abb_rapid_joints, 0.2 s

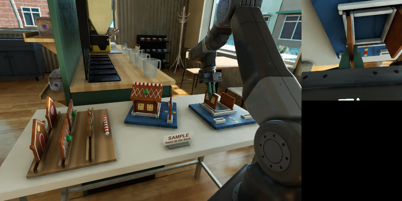R joints 33 58 56 -6 90 -11, 481 -377 101, -40 14 -91, -35 -94 0, 7. Torso joints 441. Base. Camera 44 390 429, 71 -57 -41, -61 -79 4
MoveAbsJ [33.1,57.9,56.2,-5.5,90.2,-11.3], vmax, fine, tool0;
g_MoveTo 7.4;
Set_torso [441.2];
Set_base [0.0,0.0,0.0];

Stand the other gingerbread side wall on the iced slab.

MoveAbsJ [33.0,58.4,56.2,-5.4,90.3,-11.4], vmax, fine, tool0;
g_MoveTo 6.5;
Set_base [-0.1,-0.1,0.0];
